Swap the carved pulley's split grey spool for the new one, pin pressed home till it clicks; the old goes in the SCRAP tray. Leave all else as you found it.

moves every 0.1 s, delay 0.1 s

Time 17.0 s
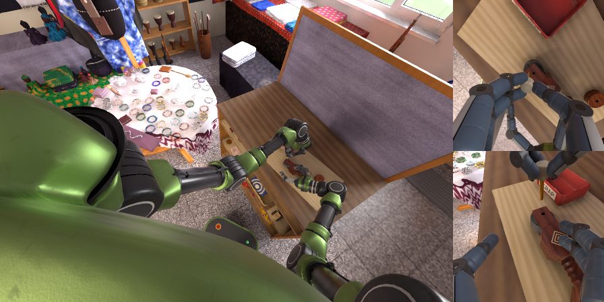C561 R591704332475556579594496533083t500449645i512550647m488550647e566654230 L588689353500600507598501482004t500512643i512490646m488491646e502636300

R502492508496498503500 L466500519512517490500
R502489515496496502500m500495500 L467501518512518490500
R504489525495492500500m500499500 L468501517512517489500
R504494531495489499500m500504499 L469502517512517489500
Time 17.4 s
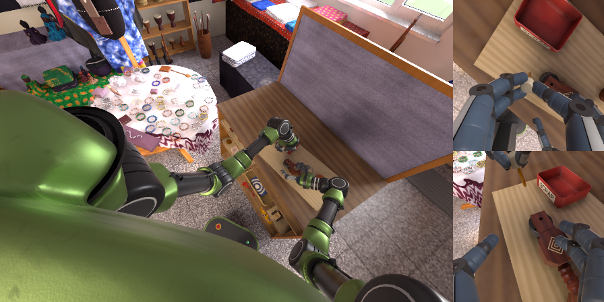C561 R591702336471559575593499537081t500449645i512550647m488544647e570653235 L577689359515597520592493461004t500512643i512491646m488491646e489644296

R505501533495489499500m500506499 L471503516513517489500
R504508528495490499500 L474504515513517490500
R502512517 L478505514513517490500
R500512507498497499500 L480505513513517490500
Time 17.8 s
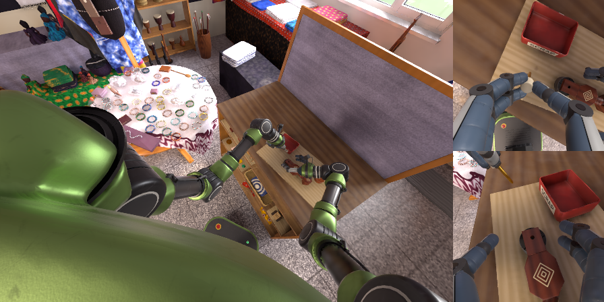C561 R593703346464563568588500547083t500449645i512550647m488549646e578648246 L569690364530591528582490444004t500512643i512490646m488491646e482647293

R499508501 L482505512512517490500
L482506512512517489500
L484506512512517489500
R499500499 L485508512513517489500i500524487m500522488
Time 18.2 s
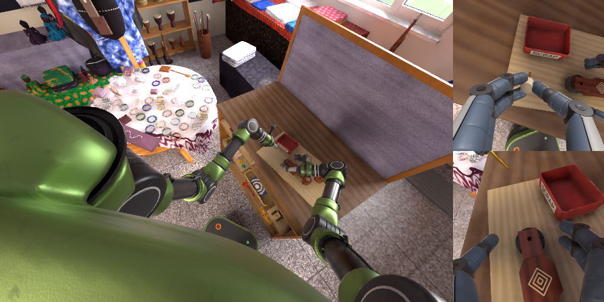C561 R593706347463564567588500548084t500449645i512550647m488550646e580646251 L564691369548581533568490427004t500512643i512490646m488491646e476649292

L486508512513517490500
L487508512513517490500
L489506510511515491500
L491505508510513492500
